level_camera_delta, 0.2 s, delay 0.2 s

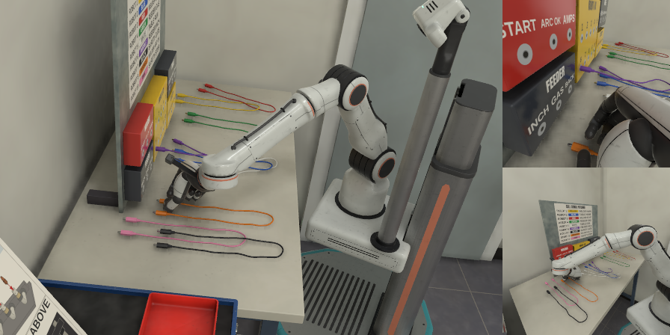R -140 914 1186, -50 87 3, 5 0 100, 8, tips 24 45 154, 25 88 157, 9 62 105, -14 57 94, -31 55 85. Base. Camera 918, 6 55 84, 99 -11 0

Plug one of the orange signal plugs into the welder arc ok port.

R499502501500500500499t500501501i500500500m500500499r500500499l500500500 B500500500
